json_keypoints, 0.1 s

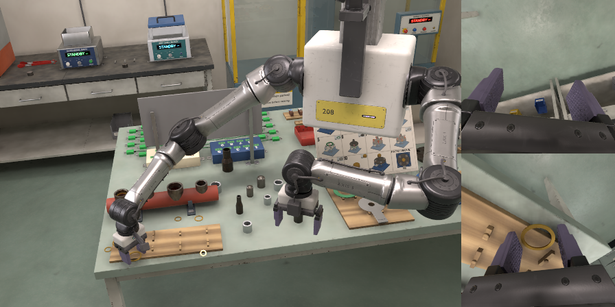R 487 -602 22, 0 0 -100, 97 -26 0, 54. L 446 -54 271, 0 0 -100, 0 100 0, 94. Base. Camera 1378 212 1045, -78 -38 -50, -41 91 -6
{"right": {"points": [487.0, -602.0, 141.9, 451.3, -592.6, 21.9, 522.5, -611.9, 21.9]}, "left": {"points": [445.6, -54.3, 390.6, 445.7, 2.7, 270.5, 445.7, -111.3, 270.6]}, "base": [0.0, 0.0, 0.000]}

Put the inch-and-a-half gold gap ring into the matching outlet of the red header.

{"right": {"points": [486.5, -601.6, 140.9, 455.3, -593.3, 21.0, 516.8, -610.0, 20.8]}, "left": {"points": [445.2, -53.9, 390.9, 445.2, 3.1, 270.9, 445.2, -110.9, 270.8]}, "base": [-0.1, -0.1, 0.000]}
